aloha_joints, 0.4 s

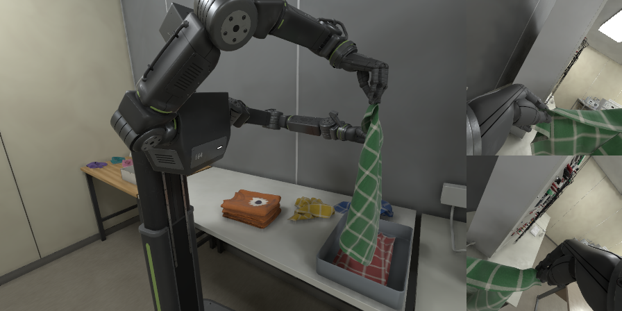R joints 133 -2 -111 76 90 -80 89, 561 68 522, 16 -6 -99, 95 -26 17, 0, tips 13 37 104, 20 44 106, 4 35 104, -11 39 102, -24 40 92. L joints 45 74 -52 104 140 -8 12, 582 259 384, 32 -92 -25, -95 -29 -13, 0, tips 12 -39 105, 17 -47 107, 1 -41 107, -11 -38 102, -23 -40 91. Torso joints 813. Base. Camera 527 -567 547, -47 84 -25, 88 47 -6
[0.782, 1.284, -0.909, 1.815, 2.435, -0.144, 0.209, 0.00, 0.012, -0.039, 0.105, 0.017, -0.047, 0.107, 0.001, -0.041, 0.107, -0.011, -0.038, 0.102, -0.023, -0.040, 0.091, 2.320, -0.037, -1.939, 1.328, 1.568, -1.405, 1.560, 0.00, 0.013, 0.037, 0.104, 0.020, 0.044, 0.106, 0.004, 0.035, 0.104, -0.011, 0.039, 0.102, -0.024, 0.040, 0.092, 0.813, 0.000, 0.000, 0.000]

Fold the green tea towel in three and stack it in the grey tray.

[1.258, 1.296, -1.247, 1.704, 2.042, -0.389, 0.491, 0.00, 0.017, -0.070, 0.088, 0.016, -0.027, 0.098, 0.005, -0.029, 0.100, -0.011, -0.038, 0.102, -0.023, -0.040, 0.092, 2.287, -0.022, -1.934, 1.320, 1.554, -1.365, 1.538, 0.00, 0.014, 0.052, 0.099, 0.017, 0.033, 0.102, 0.004, 0.034, 0.104, -0.011, 0.039, 0.102, -0.023, 0.040, 0.092, 0.813, 0.000, 0.000, 0.000]
